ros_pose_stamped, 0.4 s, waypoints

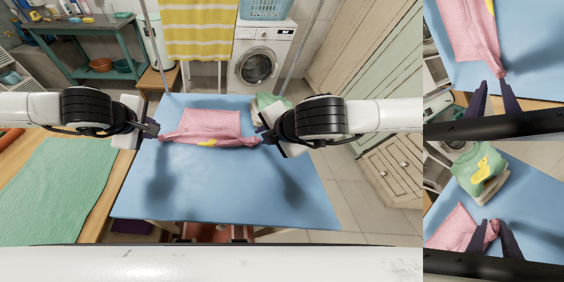R 453 -172 860, 56 -2 -83, -72 -49 -48, 30. L 476 199 860, 57 -2 -82, -81 16 -56, 30. Base. Head 0 52. Camera 145 0 1227, 61 0 -79, 0 -100 0
right_pose: {position: {x: 0.4530, y: -0.1717, z: 0.8602}, orientation: {x: -0.824, y: 0.483, z: -0.260, w: 0.141}}
right_gripper: {position: 0.0301}
left_pose: {position: {x: 0.4760, y: 0.1988, z: 0.8604}, orientation: {x: -0.617, y: 0.729, z: -0.200, w: 0.220}}
left_gripper: {position: 0.0298}
base: {forward: 0.0000, left: 0.0000, turn_left: 0.000}
head: {pan: 0.001, tilt: 0.909}

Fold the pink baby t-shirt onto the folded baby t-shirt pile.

right_pose: {position: {x: 0.4545, y: -0.1704, z: 0.8761}, orientation: {x: -0.881, y: 0.395, z: -0.231, w: 0.119}}
right_gripper: {position: 0.0331}
left_pose: {position: {x: 0.4778, y: 0.1964, z: 0.8759}, orientation: {x: -0.643, y: 0.727, z: -0.173, w: 0.166}}
left_gripper: {position: 0.0327}
